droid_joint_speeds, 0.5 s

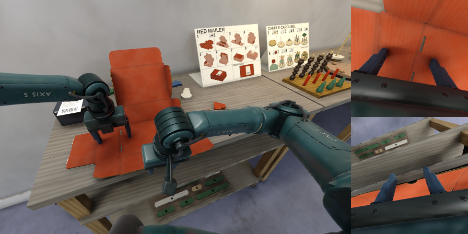R joints 70 30 -77 129 -117 97 -88, 351 -53 18, 24 11 -96, -4 99 10, 56. L joints 107 20 -119 88 -78 66 -116, 516 84 16, 12 0 -99, 3 -100 0, 90. Torso joints 272. Base. Camera 108 -24 410, 74 -21 -64, -28 -96 0

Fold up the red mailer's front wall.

[0.17, -0.03, 0.08, -0.02, 0.02, 0.08, -0.01, 0.49, 0.00, 0.00, 0.00, 0.00, 0.00, 0.00, 0.00, 0.19, 0.000, 0.001, 0.000, 0.001]
